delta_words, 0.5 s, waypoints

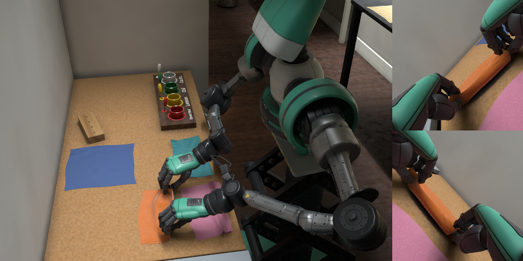R -100 941 1064, -42 91 -6, -83 -41 -37, 0, tips 17 47 121, 22 59 126, 4 54 124, -12 51 122, -27 52 109. L -77 938 899, -41 91 -7, 91 40 -11, 0, tips 15 -51 120, 22 -63 125, 4 -69 124, -12 -63 121, -27 -66 109. Base. Camera 1763, -1 56 83, 100 1 0

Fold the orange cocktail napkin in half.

R up 5 tipaway 0 open 31t498477504i499511500m500515502r499518500l500518500 L up 4 tipaway 0 open 30t500526504i499494500m500500500r500494500l500495500 B499500500
